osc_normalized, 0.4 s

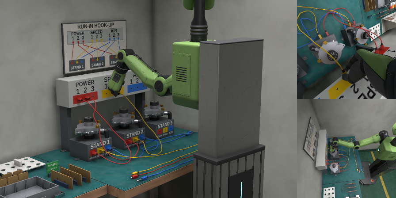R 737 -119 263, 65 -43 -63, -14 75 -65, 1, tips 15 35 124, 16 58 125, 6 45 63, -10 43 56. Base. Camera -1167 1240 733, 76 -62 -21, -64 -77 -1

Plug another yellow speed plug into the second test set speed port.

[0.036, 0.002, 0.005, 0.000, 0.000, 0.000, 0.99, 0.001, 0.026, -0.006, 0.007, -0.025, -0.008, 0.000, 0.000, 0.000, 0.000, 0.000, 0.000, 0.000, 0.000, 0.000]
